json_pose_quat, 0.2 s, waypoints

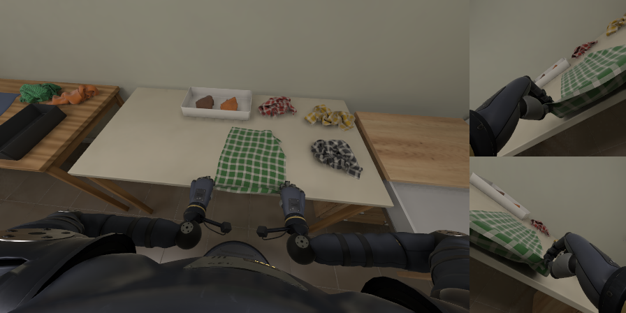R 380 -137 888, 56 1 -83, 83 2 56, 0, tips 12 48 120, 17 61 125, 4 59 125, -13 53 121, -27 55 109. L 371 137 888, 56 2 -83, -83 -2 -56, 0, tips 13 -43 124, 22 -50 126, 4 -49 127, -13 -47 122, -28 -49 110. Base. Head 8 55. Camera 122 10 1465, 57 8 -82, 14 -99 0
{"right": {"position": [0.380, -0.137, 0.888], "rotation": [0.206, 0.667, 0.685, 0.210], "gripper": 0.000, "thumb": [0.012, 0.048, 0.120], "index": [0.017, 0.061, 0.125], "middle": [0.004, 0.059, 0.125], "ring": [-0.013, 0.053, 0.121], "little": [-0.027, 0.055, 0.109]}, "left": {"position": [0.371, 0.137, 0.888], "rotation": [0.212, -0.685, 0.667, -0.204], "gripper": 0.000, "thumb": [0.013, -0.043, 0.124], "index": [0.022, -0.050, 0.126], "middle": [0.004, -0.049, 0.127], "ring": [-0.013, -0.047, 0.122], "little": [-0.028, -0.049, 0.110]}, "base": [0.000, 0.000, 0.000], "head": [0.139, 0.960]}

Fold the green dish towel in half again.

{"right": {"position": [0.362, -0.138, 0.873], "rotation": [0.201, 0.668, 0.687, 0.204], "thumb": [0.020, 0.073, 0.105], "index": [0.020, 0.038, 0.116], "middle": [0.005, 0.048, 0.120], "ring": [-0.013, 0.054, 0.121], "little": [-0.027, 0.056, 0.109]}, "left": {"position": [0.354, 0.137, 0.873], "rotation": [0.203, -0.687, 0.669, -0.198], "thumb": [0.021, -0.081, 0.102], "index": [0.019, -0.027, 0.113], "middle": [0.005, -0.035, 0.118]}}
